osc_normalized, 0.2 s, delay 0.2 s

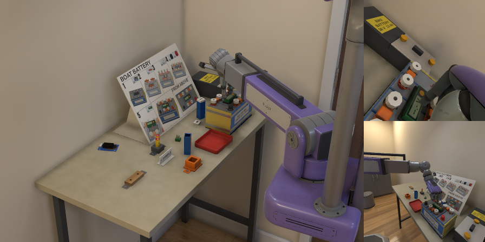R 522 -478 150, 0 0 -100, -11 -99 0, 13, tips 15 24 122, 15 68 123, 6 37 87, -9 32 78, -19 32 71. Base. Camera -220 1504 1245, 37 -78 -50, -90 -44 0

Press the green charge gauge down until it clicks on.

[0.000, 0.000, 0.000, 0.000, 0.000, 0.000, 0.70, 0.000, 0.000, 0.000, 0.000, 0.000, 0.000, 0.000, 0.000, 0.000, 0.000, 0.000, 0.000, 0.000, 0.000, 0.000, 0.000, 0.000, 0.000]
